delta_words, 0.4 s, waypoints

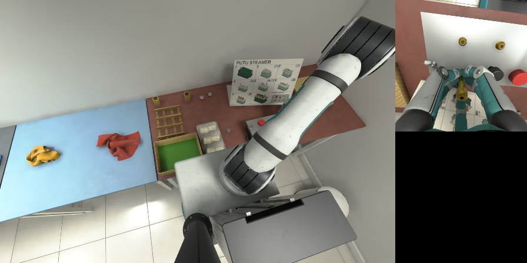R 512 796 484, 0 100 0, -84 0 55, 11, tips 0 -12 146, 13 -4 146, 8 12 147, -8 11 146, -12 -4 147. Base. Camera 937, 0 90 43, 100 0 0

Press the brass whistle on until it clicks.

R left 1 down 14 near 1 open 8t500524484i471510476m480472473r519473474l533511473 B500500500
